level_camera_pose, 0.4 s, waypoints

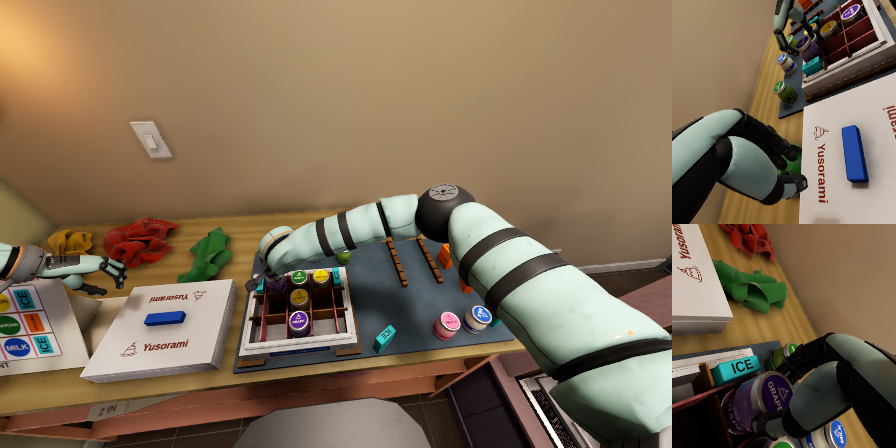R -165 507 344, 0 100 0, -59 0 81, 42, tips 13 10 105, 18 64 105, 3 64 106. L -491 441 259, 0 100 0, -75 0 -66, 15, tips 13 -25 104, 18 -53 106, 3 -54 105. Base. Camera 645, 0 69 72, 100 -1 0
R459627336500600500441500581042t500500500i500500500m500500500 L377610315500600500425500434015t500500500i500500500m500500500 B500500500

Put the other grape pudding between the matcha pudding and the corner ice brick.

R459634336499600501441499580027t501524496i499485497m500492498 Lt500501500i500499500m499500500
